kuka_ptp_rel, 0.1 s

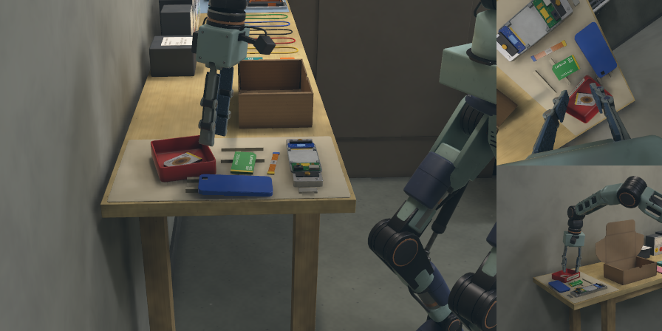R joints -16 55 -43 70 41 61 20, 684 -71 74, 15 0 -99, 75 66 11, 52. Torso joints 291. Camera 1170 873 524, -45 -77 -44, -86 51 -1

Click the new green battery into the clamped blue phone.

PTP_REL {A1 0.29, A2 -0.21, A3 1.50, A4 -0.57, A5 -2.62, A6 0.81, A7 -7.04}
